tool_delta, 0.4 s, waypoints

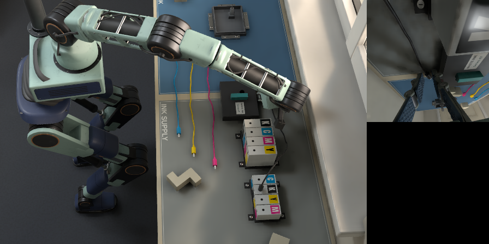R 263 1249 894, -8 80 59, -97 6 -22, 23. Base. Camera 1275, 0 84 54, 100 0 0

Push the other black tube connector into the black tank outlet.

R501500502500500500477
